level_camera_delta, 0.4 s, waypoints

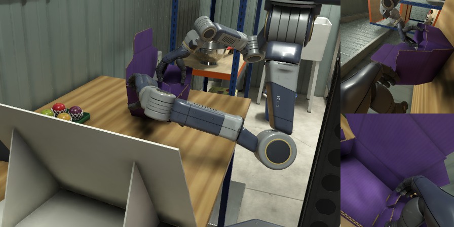R 28 415 1340, 2 100 5, -98 1 18, 71, tips 14 3 124, 21 89 126, 4 89 126, -12 90 122, -27 90 109. L -88 388 1044, -58 58 58, -24 56 -80, 47, tips 15 -16 124, 21 -78 126, 4 -78 126, -12 -78 122, -27 -80 110. Base. Camera 1280, 2 38 92, 100 -6 0

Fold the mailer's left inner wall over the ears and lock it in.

R501509500500500500501t503500500i500499500m501501500r500500500l500502499 L501515507499500500501t500500500i500500500m500500500r500500500l500500500
